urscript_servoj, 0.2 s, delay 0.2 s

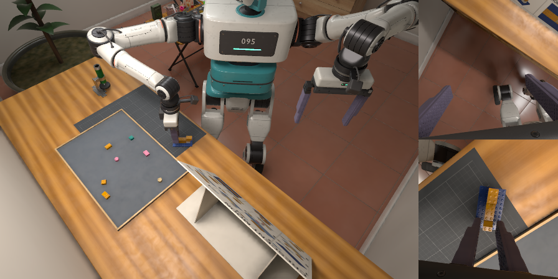R joints 100 63 -109 126 -92 80 147, 360 -259 836, 0 0 -100, 100 9 0, 27. L joints 135 36 -114 86 -56 98 -135, 462 213 1099, 0 0 -100, 0 -100 0, 128. Torso joints 304. Base. Camera 986 -76 1665, -60 -5 -80, -7 100 0
servoj([1.7513, 1.1077, -1.8997, 2.2044, -1.6094, 1.3898, 2.5648]) # right
rq_move(202) # right
servoj([2.3542, 0.6335, -1.9867, 1.5069, -0.9688, 1.7026, -2.3607]) # left
rq_move(0) # left
set_torso([0.304])
set_base([0.000, 0.000, 0.0000])

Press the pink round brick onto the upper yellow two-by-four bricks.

servoj([1.7873, 1.1582, -1.8687, 2.1670, -1.5595, 1.4396, 2.3664]) # right
set_base([0.000, 0.000, -0.0001])
